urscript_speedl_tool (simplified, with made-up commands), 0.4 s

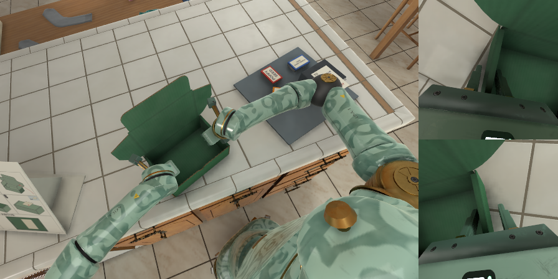R -25 694 349, -27 90 33, 77 0 64, 44. L -201 694 196, -27 90 33, 77 -1 64, 30. Base. Camera 1648, -5 91 42, 100 5 0

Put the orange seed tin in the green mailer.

right: speedl(in_tool([0.056, 0.068, -0.190, -0.02, -0.09, 0.18]), a=5)
right: rq_move(93)
left: speedl(in_tool([0.007, -0.016, -0.170, -0.02, -0.04, -0.01]), a=5)
left: rq_move(186)
set_base([0.000, 0.000, 0.000])
